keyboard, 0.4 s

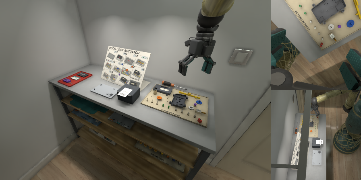R 280 230 494, 0 100 -4, 99 1 16, 112. Base. Camera 490, 0 55 83, 100 0 0

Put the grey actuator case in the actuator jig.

> a4 f31 s2 k5 e2 l1
